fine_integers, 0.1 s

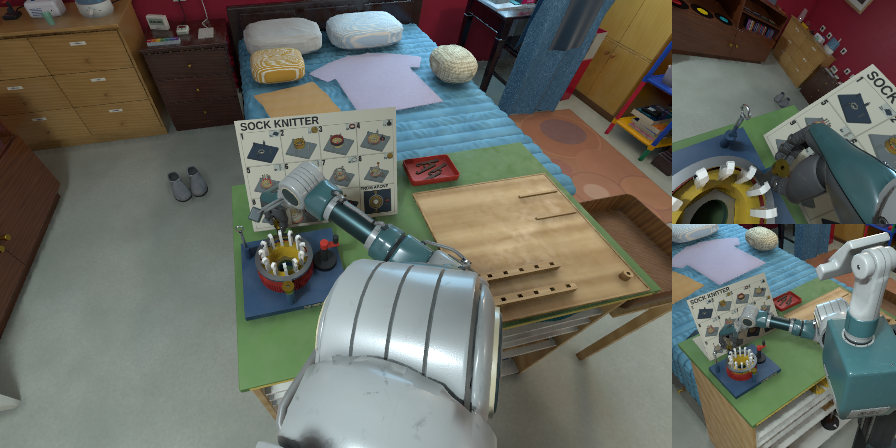R 400 -534 99, 0 0 -100, 88 -47 0, 20, tips 16 29 125, 24 64 126, 6 64 126, -11 43 56, -22 42 51. Base. Head -70 50. Camera 78 -78 741, 22 -60 -77, -94 -34 0
40001,-53354,9904,26937,16088,16,2043,1570,2857,12508,2397,6373,12605,568,6427,12605,-1055,4301,5578,-2221,4238,5082,0,0,0,-12198,8725

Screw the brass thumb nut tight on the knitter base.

39958,-53404,9918,23094,21254,29,2203,1579,2712,12504,2393,6523,12601,568,6492,12576,-1076,4324,5563,-2162,4189,5113,2,-1,-3,-12188,8725
